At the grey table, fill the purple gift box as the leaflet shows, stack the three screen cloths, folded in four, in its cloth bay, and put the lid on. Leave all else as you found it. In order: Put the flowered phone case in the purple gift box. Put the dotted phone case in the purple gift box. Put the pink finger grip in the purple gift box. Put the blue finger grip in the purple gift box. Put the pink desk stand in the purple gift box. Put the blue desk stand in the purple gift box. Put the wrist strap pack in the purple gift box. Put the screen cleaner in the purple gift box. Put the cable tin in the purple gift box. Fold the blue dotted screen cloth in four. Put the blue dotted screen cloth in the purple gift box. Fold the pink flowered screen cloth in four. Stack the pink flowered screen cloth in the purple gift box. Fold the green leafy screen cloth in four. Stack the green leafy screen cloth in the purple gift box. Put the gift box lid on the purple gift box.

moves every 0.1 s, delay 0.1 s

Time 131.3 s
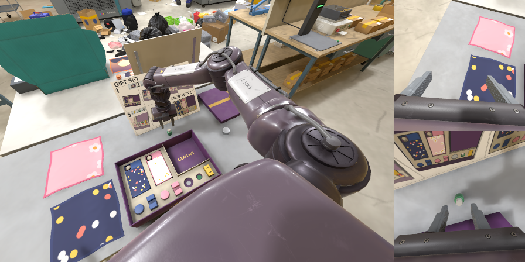C553 R456657376500600499596500528045e516556345 L359618234458577548575500566110e447626202 E459553

R502509499
R501502499
hold
hold
R501503499
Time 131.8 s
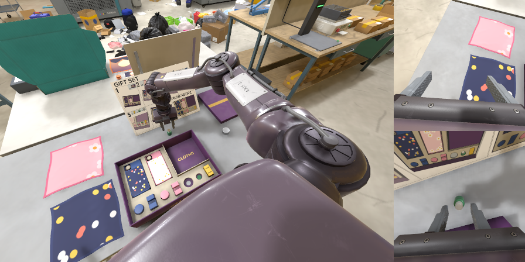C553 R456662376499600500596501528045e515559344 L359618234458577548575500566110e446626202 E459553

R501508499500500500497
R501512498
R501514498
R501516498501500499500
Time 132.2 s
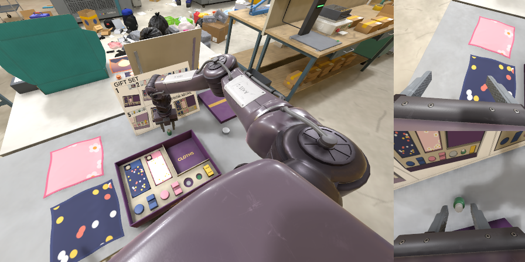C553 R456666376500600500596501528045e514561343 L359618234458577548575500566110e446626202 E459553

R501515499501501499497
R500511498
R501507498500500500497
hold
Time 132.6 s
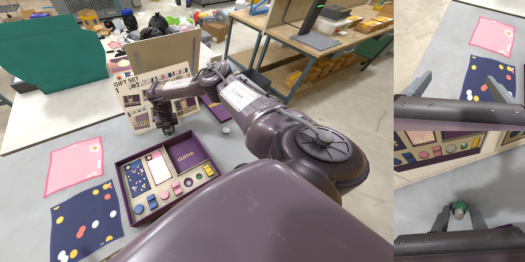C553 R456672376501600500596499527038e511565342 L359618234458577548575500566110e447626202 E459553

R501500499
hold
hold
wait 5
R501499499500500501497
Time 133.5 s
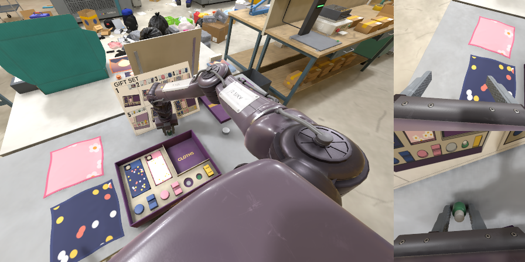C553 R456673376501600500596499527035e511566342 L359618234458577548575500566110e447626202 E459553

R501499499500500501496
R502499499500500500500
R502499499500500500497
hold
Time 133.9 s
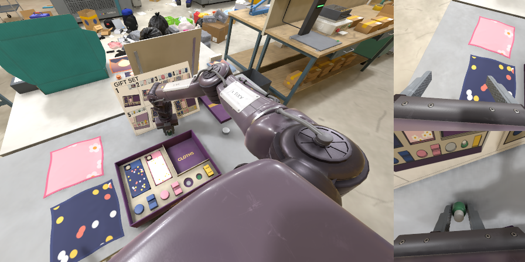C553 R456673376500600500596500527031e511566342 L359618234458577548575500566110e446626202 E459553

R501498499500500500497
hold
R500499499500500500497
hold
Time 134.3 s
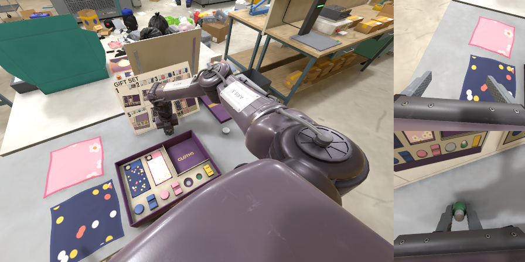C553 R456673376500600500596500527025e511566342 L359618234458577548575500566110e446626202 E459553

hold
R501489498
R501477498
R501467500501500500500
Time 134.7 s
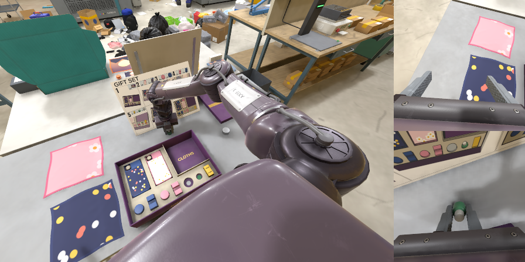C553 R456672375500600500596500527025e512565342 L359618234458577548575500566110e447626202 E459553

R502462498e507477505
R503460496
R504463492
R511475482500498500500
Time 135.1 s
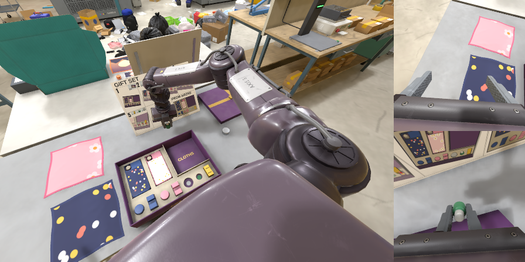C553 R457654375500600501596500527025e517555345 L359619234458577548575500566110e447626202 E459553

R518487473500497500500
R522495466499496500500
R524498463499496500500
R524500462500497500500
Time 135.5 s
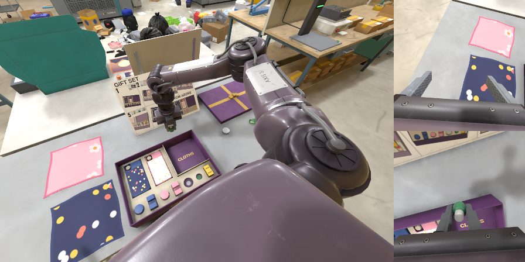C553 R464649362500600500595500532025e529551347 L359618234458577548575500566110e447626202 E459553

R524500461500497500500e522498500 Le499501501
R524500461499496500500
R524499462499496500500
R524499462500496499500
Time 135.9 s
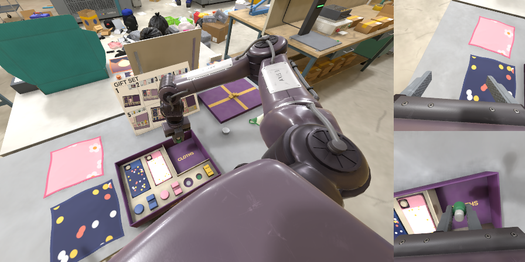C553 R475649346500600500593500537025e541550347 L359618235458577548575500566110e447626203 E459553

R524500461500496499500
R524500461500496500500
R524500462500497500500e514500498
R524500462499497500500
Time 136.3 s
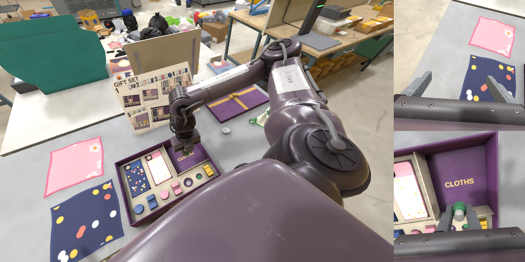C553 R484649331500600501591500542025e550551346 L359618235458577548575500566110e446626203 E459553

R523500462499496500500
R523503464500496500500
R520507469500497500500
R513515479
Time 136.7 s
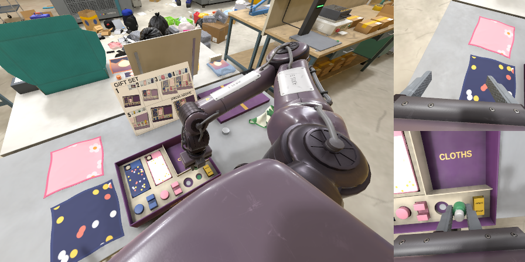C553 R495650313500600501588500548025e555553344 L359618235458577548575500566110e446626203 E459553

R505522490500499499500
R502523497
R501518499
R500509499e498502502
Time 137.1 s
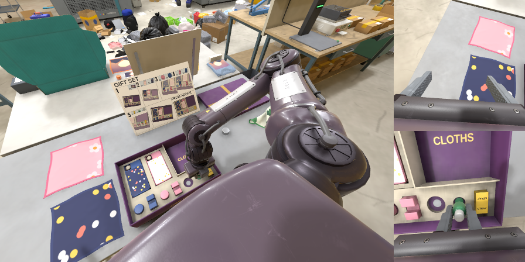C553 R498660309501600501587499549025e554558345 L359618235458577548575500566110e446626203 E459553

R501502499e499499501
Re500498501
hold
hold
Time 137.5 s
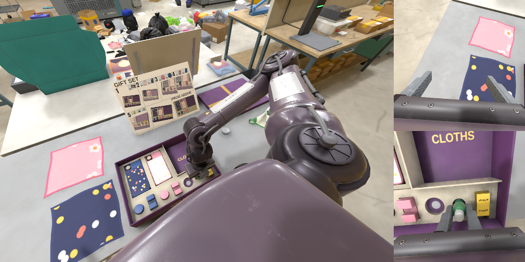C553 R498661309501600501587499549025e553558345 L359618235458577548575500566110e446626203 E459553

hold
hold
R500500500
R499500500
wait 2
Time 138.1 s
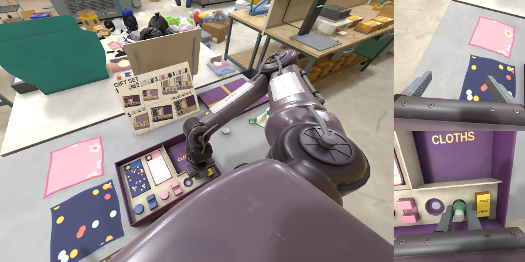C553 R497661310501600501587499549025e553558345 L359618235458577548575500566110e446626203 E459553

hold
R501502499500500501500
R501504499
hold
hold
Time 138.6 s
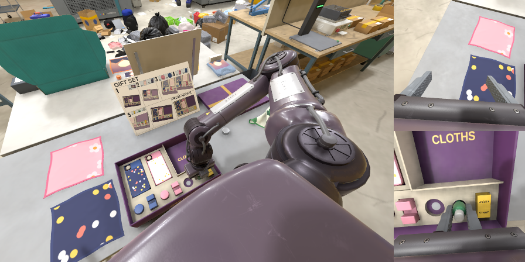C553 R497662310500600501587500549025e553559345 L359618235458577548575500566110e446626203 E459553

hold
R500500499
hold
R501501499
R501502499
hold
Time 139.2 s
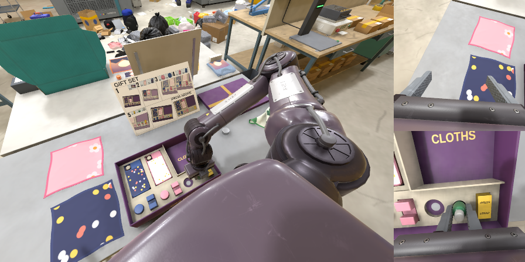C553 R497663310500600500587500549025e553559345 L359618235458577548575500566110e446626203 E459553

R500501500
R500502500
R501502499
R501502499
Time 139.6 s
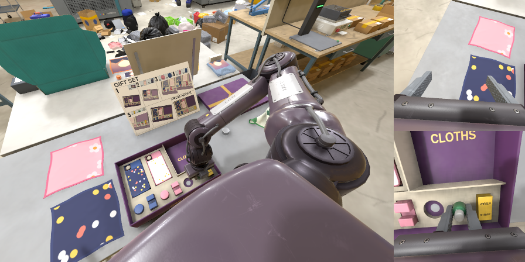C553 R497664310500600500587500549025e553559345 L359618235458577548575500566110e446626203 E459553

R500502499
R500502499
hold
R500502499
R500503499
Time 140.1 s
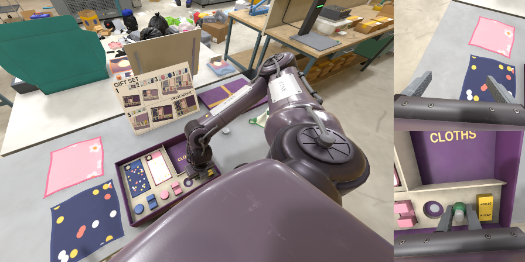C553 R497665310500600500587500549025e552560345 L359618235458577548575500566110e446626203 E459553

R500499499
hold
hold
R501500499
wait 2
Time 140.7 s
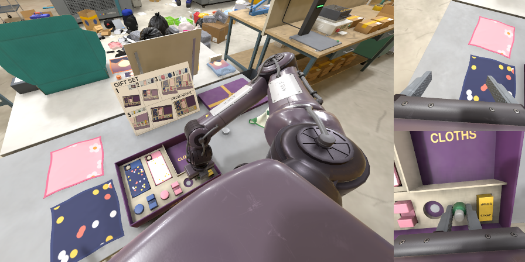C553 R497664310500600500587500549025e553560345 L359618235458577548575500566110e446626203 E459553

R501500499499500500508
hold
hold
hold
hold
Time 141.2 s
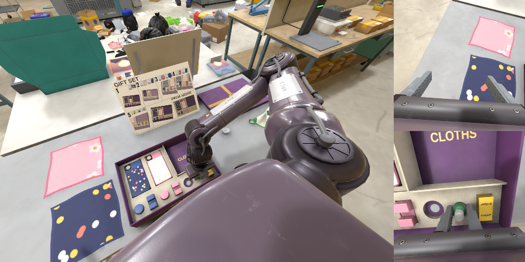C553 R497664310500600500587500549032e553560345 L359618235458577548575500566110e446626203 E459553

hold
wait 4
R501489500
R501477500
R502469502
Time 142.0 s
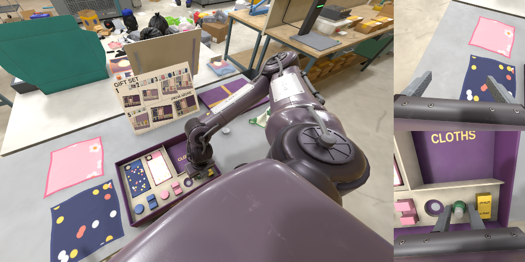C553 R498663310500600500587500549033e554559344 L359618235458577548575500566110e447626203 E459553

R505469506501500500504
R511479518
R518491530500500500507
R522497537
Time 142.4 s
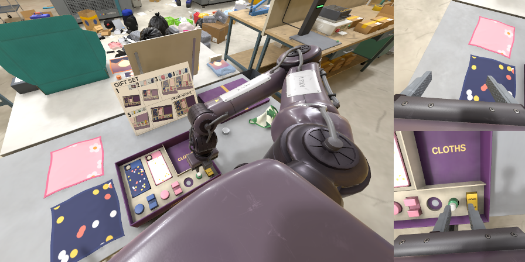C553 R501651316500600500587500549035e562554342 L359618235458577548575500566110e447626203 E459553

R523499540500500500503
R523500539
R523499539501500500504
R523499539
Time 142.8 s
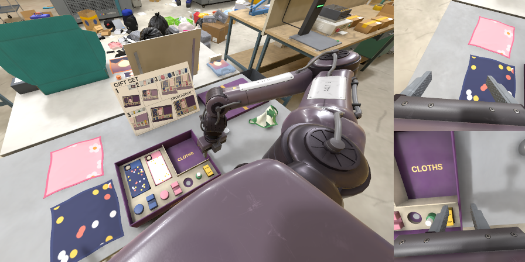C553 R511650333499600500587501549047e578553333 L359618235458577548575500566110e446626203 E459553

R523499539500500500503
R523500539
R523500539501500499503
R523499539
